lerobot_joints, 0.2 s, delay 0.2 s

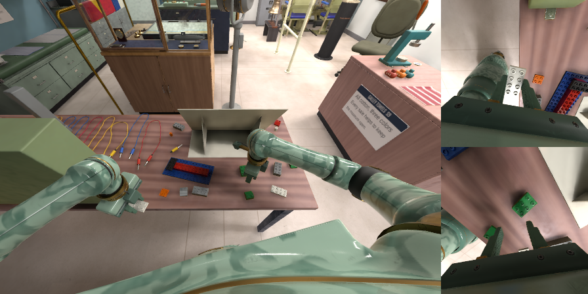R joints 35 41 -53 112 87 -118 42, 377 -206 57, 0 0 -100, 78 -62 0, 50. L joints 38 50 -56 126 98 -121 -13, 337 224 106, -1 0 -100, 89 -46 -1, 31. Torso joints 384. Base. Camera 124 -17 614, 60 -14 -79, -23 -97 0
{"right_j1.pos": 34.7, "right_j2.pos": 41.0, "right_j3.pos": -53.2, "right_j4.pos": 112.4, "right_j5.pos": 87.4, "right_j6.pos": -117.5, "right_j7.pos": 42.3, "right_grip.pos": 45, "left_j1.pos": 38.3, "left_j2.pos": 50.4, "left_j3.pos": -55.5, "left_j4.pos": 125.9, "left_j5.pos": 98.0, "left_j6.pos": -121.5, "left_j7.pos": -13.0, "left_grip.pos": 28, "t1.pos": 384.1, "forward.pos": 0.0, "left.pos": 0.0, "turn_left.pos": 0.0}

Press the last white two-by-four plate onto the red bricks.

{"right_j1.pos": 25.6, "right_j2.pos": 56.1, "right_j3.pos": -48.3, "right_j4.pos": 122.6, "right_j5.pos": 86.0, "right_j6.pos": -108.2, "right_j7.pos": 35.4, "right_grip.pos": 45, "left_j1.pos": 46.5, "left_j2.pos": 35.4, "left_j3.pos": -59.3, "left_j4.pos": 109.5, "left_j5.pos": 97.5, "left_j6.pos": -124.7, "left_j7.pos": -13.3, "left_grip.pos": 0, "t1.pos": 384.1, "forward.pos": 0.0, "left.pos": 0.1, "turn_left.pos": 0.0}
